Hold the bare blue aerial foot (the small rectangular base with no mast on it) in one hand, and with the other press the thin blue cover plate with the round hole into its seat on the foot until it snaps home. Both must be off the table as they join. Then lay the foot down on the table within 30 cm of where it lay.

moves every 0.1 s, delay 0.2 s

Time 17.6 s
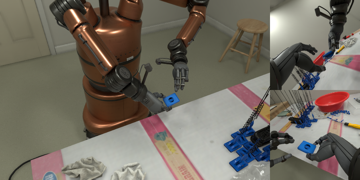C542 R532643393564552557544535418021t512515605i512560605m505538553r492537547e444574436 L543638406494563423500578563052t513493605i520429606m505429605r492466555e580601521

L496501501494503496500m500502500
Lm500501500
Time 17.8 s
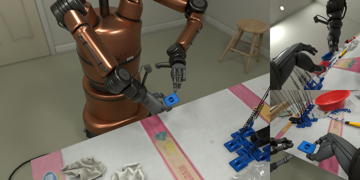C542 R532643393564550558545537419021t512515605i512560605m505538553r492537547e444575436 L541639407495553415510585552047t513491605i520432606m505432605r492466555e578612524

Lt500495499i500503499m500503499
Lt500499500i500500499m500499500
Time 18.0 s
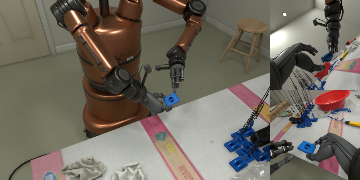C542 R532643393564550558545537419021t512515605i512560605m505538553r492537547e444575436 L541639407495550414513586549046t513490605i520432606m505432605r492466555e578613524

Lm500499500
Li500498500
hold
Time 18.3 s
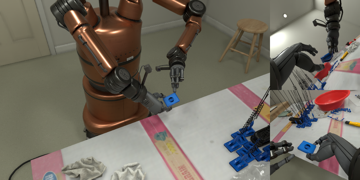C542 R532643393564550558545537419021t512515605i512560605m505538553r492537547e444575436 L540639407494550413513586549044t512489605i520433605m505433605r492466555e578613524

hold
L498500499499500500500t500496500i500502501m500502500
L497501497t501484498i499508500m500507499r500500499
L495504493499500501500t500495500i500505500m500505500r500501500
